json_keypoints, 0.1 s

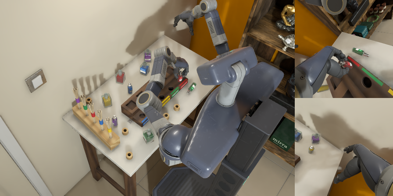R 541 -502 204, 0 0 -100, 100 0 0, 96, tips 15 -12 123, 23 106 124, 6 106 125, -10 40 66, -21 39 60. L 407 -306 75, 0 -1 -100, 42 91 -1, 20, tips 15 -29 124, 23 -64 125, 6 -64 125, -11 -43 56, -22 -42 51. Base. Camera -169 692 1382, 38 -47 -80, -77 -64 1
{"right": {"points": [541.7, -502.1, 324.4, 483.5, -501.8, 204.5, 599.5, -502.0, 204.3], "thumb": [15.0, -12.3, 123.0], "index": [23.2, 105.6, 124.3], "middle": [6.1, 106.3, 125.3], "ring": [-9.9, 39.9, 66.2], "little": [-21.1, 38.9, 59.9]}, "left": {"points": [406.6, -304.9, 194.9, 415.5, -288.2, 74.7, 398.8, -324.8, 75.1], "thumb": [15.1, -28.6, 123.8], "index": [23.4, -64.1, 125.0], "middle": [5.8, -63.6, 125.2], "ring": [-10.6, -43.4, 55.6], "little": [-22.2, -42.3, 50.7]}, "base": [0.0, 0.0, 0.000]}

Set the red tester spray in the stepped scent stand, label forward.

{"right": {"points": [541.6, -502.0, 324.4, 483.4, -501.7, 204.5, 599.4, -501.9, 204.3], "thumb": [14.9, -12.0, 123.1], "index": [23.1, 105.6, 124.3], "middle": [5.9, 106.3, 125.3], "ring": [-9.9, 40.2, 66.2], "little": [-21.4, 39.1, 60.1]}, "left": {"points": [407.0, -304.8, 189.8, 413.0, -294.8, 69.7, 402.4, -318.2, 69.9], "thumb": [16.2, -37.4, 121.3], "index": [22.5, -58.5, 123.4], "middle": [5.8, -59.5, 123.8], "ring": [-10.8, -43.7, 55.4], "little": [-21.7, -42.2, 50.6]}, "base": [-0.2, 0.1, 0.000]}
